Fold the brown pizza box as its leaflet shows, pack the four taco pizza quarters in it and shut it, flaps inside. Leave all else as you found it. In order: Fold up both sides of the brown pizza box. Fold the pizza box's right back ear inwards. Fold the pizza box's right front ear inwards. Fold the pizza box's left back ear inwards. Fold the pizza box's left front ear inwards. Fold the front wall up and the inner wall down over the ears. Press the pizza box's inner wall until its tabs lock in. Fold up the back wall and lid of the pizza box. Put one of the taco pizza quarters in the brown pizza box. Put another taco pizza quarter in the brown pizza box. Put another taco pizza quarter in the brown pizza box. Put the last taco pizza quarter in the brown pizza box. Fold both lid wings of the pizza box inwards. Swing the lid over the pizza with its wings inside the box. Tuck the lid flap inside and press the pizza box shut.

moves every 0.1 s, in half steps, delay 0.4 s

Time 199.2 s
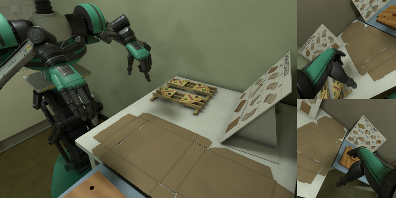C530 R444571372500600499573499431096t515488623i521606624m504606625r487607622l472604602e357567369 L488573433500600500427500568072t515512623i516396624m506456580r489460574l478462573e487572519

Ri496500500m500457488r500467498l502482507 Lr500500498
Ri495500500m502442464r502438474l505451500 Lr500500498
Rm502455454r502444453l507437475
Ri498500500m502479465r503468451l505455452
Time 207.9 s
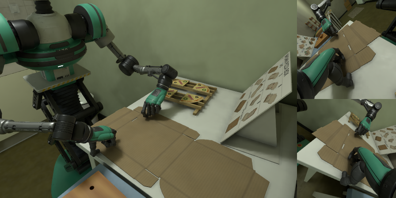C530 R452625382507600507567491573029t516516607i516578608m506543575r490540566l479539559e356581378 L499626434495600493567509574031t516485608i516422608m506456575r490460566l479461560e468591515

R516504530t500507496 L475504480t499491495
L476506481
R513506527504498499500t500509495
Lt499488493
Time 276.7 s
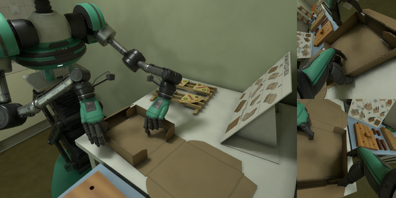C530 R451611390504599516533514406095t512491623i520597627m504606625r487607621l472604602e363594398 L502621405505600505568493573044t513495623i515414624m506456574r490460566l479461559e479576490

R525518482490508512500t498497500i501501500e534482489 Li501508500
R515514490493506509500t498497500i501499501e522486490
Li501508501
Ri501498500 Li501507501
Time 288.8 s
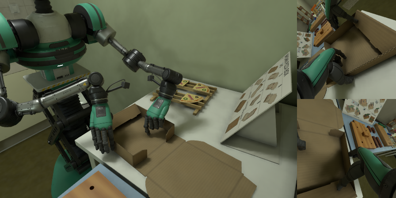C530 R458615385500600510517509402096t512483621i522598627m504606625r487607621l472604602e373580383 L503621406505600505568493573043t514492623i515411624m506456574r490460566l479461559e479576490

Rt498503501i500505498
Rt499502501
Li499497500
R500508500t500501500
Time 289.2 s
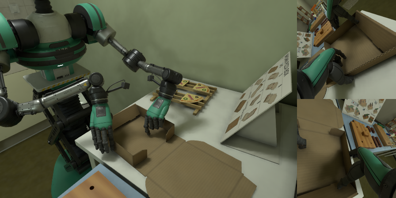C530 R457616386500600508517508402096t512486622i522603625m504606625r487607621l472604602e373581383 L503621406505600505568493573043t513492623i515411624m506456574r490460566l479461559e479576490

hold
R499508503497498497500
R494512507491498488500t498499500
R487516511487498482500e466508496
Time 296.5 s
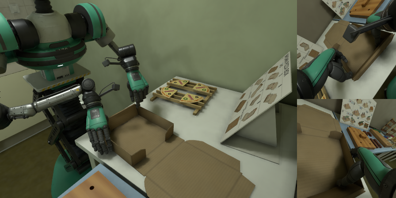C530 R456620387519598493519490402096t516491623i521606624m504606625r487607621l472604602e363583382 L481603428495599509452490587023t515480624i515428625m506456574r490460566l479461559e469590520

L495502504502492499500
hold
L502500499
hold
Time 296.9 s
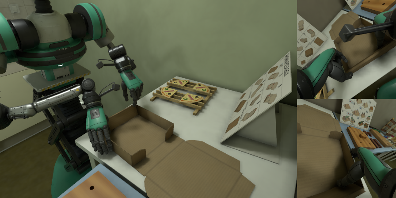C530 R456620387519598493519490402096t516491622i521606624m504606625r487607621l472604602e363583382 L476603432492599507431489572023t515480624i515427625m506456574r490460566l479461559e464593521

hold
hold
hold
hold
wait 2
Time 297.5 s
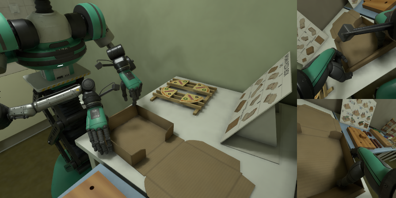C530 R456620387519598493519490402096t515491622i521605624m504606625r487607621l472604602e363583382 L475604432492599508430489571023t515480624i515427625m506456574r490460566l479461559e463594520

hold
hold
hold
hold
hold
hold
hold
hold
Rt498501500
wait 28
Rt497501500
hold
hold
hold
hold
hold
hold
hold
hold
Ri500499500
Ri500498501
Ri500498501
Ri500500501
hold
hold
hold
hold
hold
Ri500501500
hold
hold
Ri501501500
hold
hold
hold
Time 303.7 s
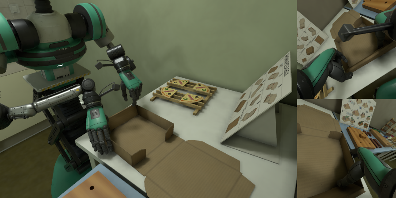C530 R456620387519598493519490402096t515491622i521606624m504606625r487607621l472604602e363583382 L475604432492599508430489571023t515480624i515427625m506456574r490460566l479461559e463594520

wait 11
L498518501
L498536501
L497544499500498500500
L496544500
Ri500499500 L496542501
L496540501
L498524501
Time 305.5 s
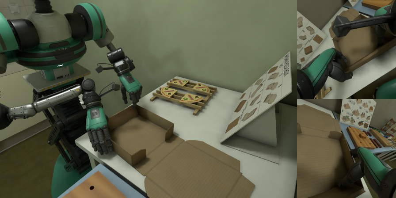C530 R456620387519598493519490402096t515491622i521606624m504606625r487607621l472604602e363583382 L475608432492599508430489571023t515480624i515427625m506456574r490460566l479461559e462594522

Ri500502499 L500508500
hold
Ri500504499
Ri500505498 Lm500500502
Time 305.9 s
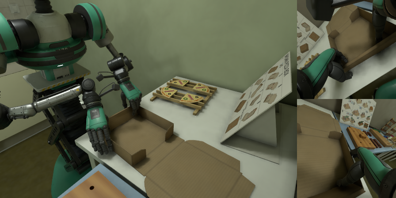C530 R456620387519598493519490402096t515491622i521603625m504606625r487607621l472604602e363583382 L474617432492599508430489570023t515480624i515427625m506456573r490460566l479461559e459595526

hold
Ri501504498
hold
Ri501505498
hold
Lt500498500i500502500
Lt500495500i500505500m500500501
hold
Lt500495500i500505500
Lt500496500i500505500
Lt500496500i500501500
Lt500496500
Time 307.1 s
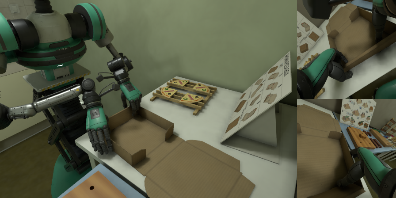C530 R456620387519598493519490402096t515491622i521606624m504606625r487607621l472604602e363583382 L474617432493599508430489570019t515477624i515430625m506457573r490460566l479461559e459595526

Lt500496500
Lt500496500
Lt500496500
Lt500496500
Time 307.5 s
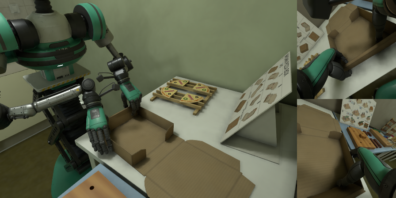C530 R456620387519598493519490402096t515491622i521606624m504606625r487607621l472604602e363583382 L474617432493599507430489570013t515472624i515432626m506457573r490460566l479461559e459595526

Lt500496500
Lt500496500
Lt500493498i501509498m499500500
Lt501484494i502519495m500500497r500499498l501499498
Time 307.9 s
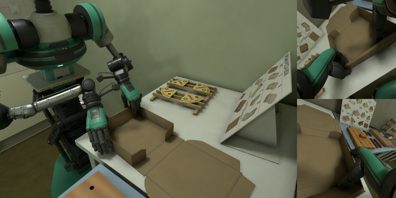C530 R456620387519598493519490402096t515491622i521606624m504606625r487607621l472604602e363583382 L474617432493599507430489570009t515468624i515431626m506457573r490460566l479461559e459595526

Lt503476489i504527490r500500497
Li504524491m500500497l501500497
Lt503475489m500500497r500500497l500500498
Li503520493m500500497r500500497l500500498
L499500498m500500497r500500497l500500498
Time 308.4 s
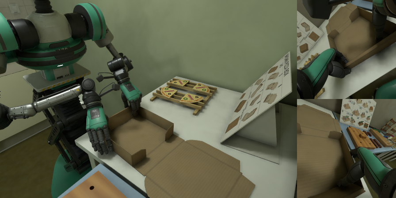C530 R456620387519598493519490402096t515491622i521606624m504606625r487607621l472604602e363583382 L474617432492599508430489570005t515465624i515434625m506456573r490460565l479461559e459595526

Lt502476490m500500497r500500497l501499498
Ri501502499
Lm500500497r500499497l500499498
Ri501503498
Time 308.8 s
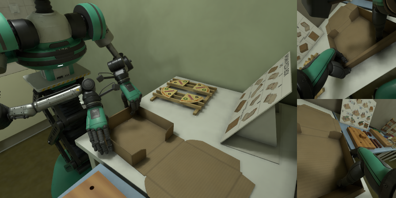C530 R456620387519598493519490402096t515491622i521606624m504606625r487607621l472604602e363583382 L474617432492599508430489570002t516464624i516438624m506455569r490460562l479460556e459595526

hold
Lm500500498r499499499l500499498
Ri501505498
Ri501505497
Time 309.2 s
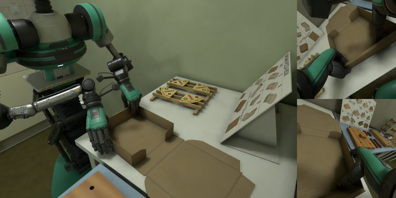C530 R456620387519598493519490402096t515491622i521605624m504606625r487607621l472604602e363583382 L474617432492599507430489570002t515464624i515438625m506455566r490460559l479459553e459595526

Lr500498499
hold
Ri500505498
Ri500505497
hold
Ri500499501
Ri500498501
Ri500498501
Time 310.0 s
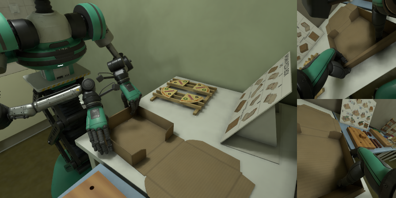C530 R456620387519598493519490402096t515491622i522607624m504606625r487607621l472604602e363583382 L474617432492599507430489570002t515464624i515438625m506455563r490457556l478458551e459595526

hold
Ri500498501
hold
hold
Ri499498501
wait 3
Ri501500500
hold
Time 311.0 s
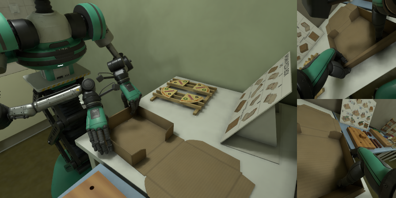C530 R456620387519598493519490402096t515491622i521606624m504606625r487607621l472604602e363583382 L474617432492599507430489570002t515464624i515438625m506455563r490457556l478458551e459595526

Ri501501500
hold
hold
Ri501501500
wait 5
Ri500501500
hold
hold
hold
L501510497t503478491i503518493
L501520497t503480492i503516494
L500526500t503482493i502513495
Ri500499500 L500534500t503483494i502511496
L500542500t501484495i502512497
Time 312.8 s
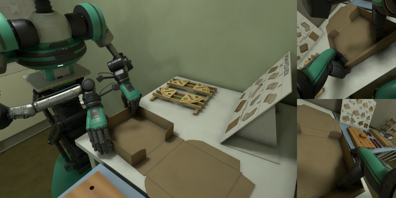C530 R456620387519598493519490402096t515491622i521606624m504606625r487607621l472604602e363583382 L474617432492599507430489570002t515464624i515438625m506455563r490457556l478458551e459595526

L498544501t501484495i502511497
L497540503
Li501509498
Lt501482495
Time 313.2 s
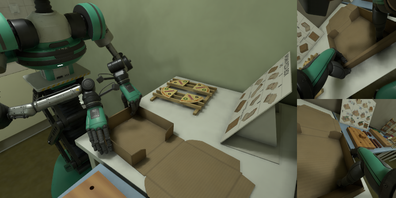C530 R456620387520598493519489402096t516492622i521606624m504606625r487607621l472604602e363583382 L474619432493600506429491570003t516465624i516439623m506455562r490457556l478458551e459595527

Lt501483495i501508498
hold
hold
hold
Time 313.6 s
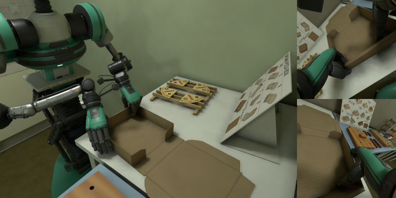C530 R456620387520598493519489402096t516492622i521606624m504606625r487607621l472604602e363583382 L475620431494600506429491570005t515468625i516440624m506455559r490457556l478458551e458595527

hold
hold
hold
hold
L496540506
L496542506
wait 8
L494526507t502478492i502511496
L494510507t503466485i504523490m500500506r500500501l500500501
L495496504t505458478i506531483
L495484504i506533482m500500504
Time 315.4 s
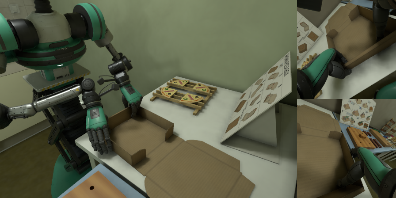C530 R456620387520598493519489402096t516492622i521606624m504606625r487607621l472604602e363583382 L475620431493600506430491570006t515469625i516441623m506455558r490457556l478458551e458595527

L497482503r500500499
Ll500500499
hold
hold
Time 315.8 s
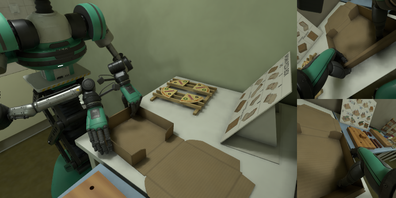C530 R456620387519598494519490402096t515491622i521606624m504606625r487607621l472604602e363583382 L474620432492599508430489570003t515466624i517440624m506455560r490457557l478458551e459595526

hold
hold
hold
hold
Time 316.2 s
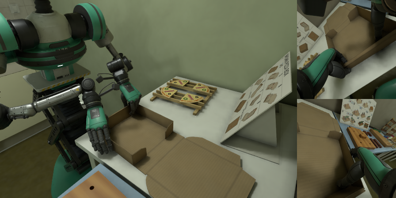C530 R456620387519598494519490402096t515490622i521606624m504606625r487607621l472604602e363583382 L474618432493599509430489570002t515466624i516442623m507454560r490457556l478458551e459595526

hold
hold
hold
hold
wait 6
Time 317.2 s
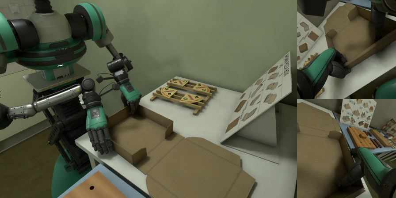C530 R456620387519598494519490402096t515490622i521606624m504606625r487607621l472604602e363583382 L474618432492599509430488570002t515465624i516443623m507454560r490457556l478458551e459595526

hold
hold
hold
hold
Lt506460478i506529484
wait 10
L504496499
L504504499t504466483i504523488
L502512499t503471487i503518491
L502518499t502475490i502515494
L499520498t502477491i502512495
L500528500t502479492i502509496m500500503
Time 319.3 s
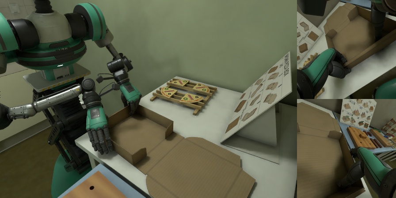C530 R456620387519598494519490402096t515490622i521606624m504606625r487607621l472604602e363583382 L474618432492599509430488570002t516465624i516443623m507454560r490457556l478458551e459595526

L498536501t501480493
L498536501t501480493i501507497
Lt501480494i501506498
Lt501481494i501505499
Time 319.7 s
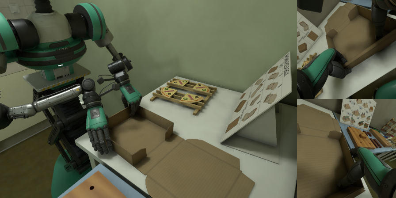C530 R456620387519598493519490402096t515491622i521606624m504606625r487607621l472604602e363583382 L474620432493599507430490570003t516467625i516444623m506455559r490457556l478458551e458595527

L497534503
Lt501481494
Li500504498
hold
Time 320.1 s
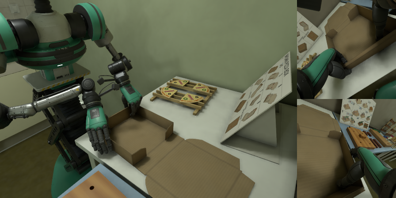C530 R456620387520598493519489402096t516492622i521606624m504606625r487607621l472604602e363583382 L475620432493599507430490570004t515469625i517445622m506455557r490457556l478458551e458595527

Lt501482494
hold
Li501504499
hold
L496536501
L496538501
L497540503
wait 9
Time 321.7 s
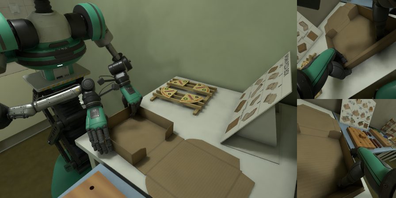C530 R455620387520598493519489402096t516492622i521606624m504606625r487607621l472604602e363583382 L475621432493599507430490570004t515469625i517445622m506456556r490457556l478458551e458595527

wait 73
L493524505502498499500t502478493i501506498m500499507
L492512507t503470489i502514494l501500501
L490502508500498500500t503469488i503516493m500500506
L488494509500498500500t503469487i503518491l501500500
L492494507i503519491
L496496501
hold
hold
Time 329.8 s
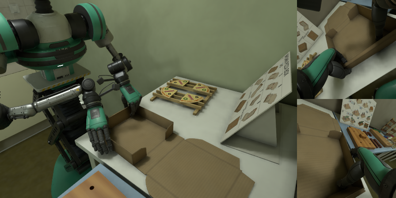C530 R456620387519598494519490402096t515490622i521606624m504606625r487607621l472604602e363583382 L474620432492599508429489570003t516467625i517444623m506455559r490457556l478458551e458596527

Rt499502500
hold
L502498499
hold
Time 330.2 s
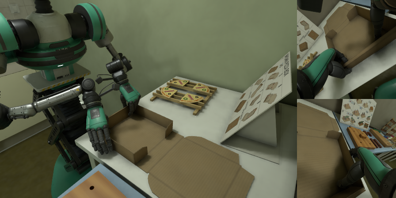C530 R456620387519598493519490402096t514490622i521606624m504606625r487607621l472604602e363583382 L473619433493599508429489569002t517466625i519444624m506454560r490457556l478458551e457596527

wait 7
Rt499502501 Lt503471487
hold
hold
hold
hold
hold
Rt500503500
hold
hold
Lt504471487
hold
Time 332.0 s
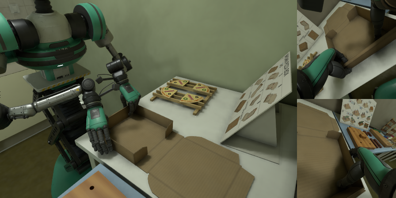C530 R456620387519598494519490402096t515490622i521606624m504606625r487607621l472604602e363583382 L473619433493599508429489569002t517466625i519444624m506454560r490457556l478458551e458595528

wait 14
Lt505471487i501520490
hold
hold
hold
hold
hold
hold
hold
hold
hold
hold
hold
hold
Rt500502501
hold
hold
hold
hold
hold
hold
hold
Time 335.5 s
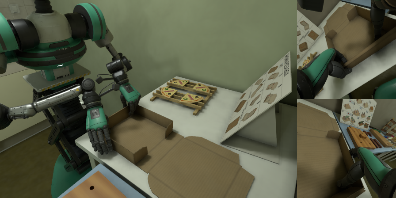C530 R456620387519598494519490402096t515490622i521606624m504606625r487607621l472604602e363583382 L473619433493599508429489569002t517466625i517444623m506454560r490457556l478458551e458595528

hold
Lt504471488i503519491
hold
hold
L502498499500498500500
Rt501502500
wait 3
L498498501500498500500t504466484i505523488
L496500501500496500500t505458477i506530482
L495500504500494500500t506457476i507531481
L495500504500494500500t506456475i507532480
L496500501i507530481
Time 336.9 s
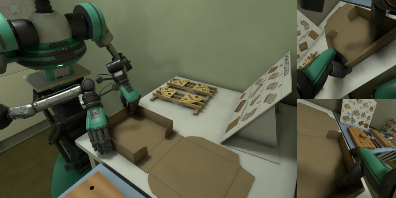C530 R456620387519598494519490402096t515490622i521606624m504606625r487607621l472604602e363583382 L473619433492599508428489569002t517466625i516444623m506454560r490457556l478458551e457595527

Lt505455475i506529482
Lt506455474i506527482
hold
hold
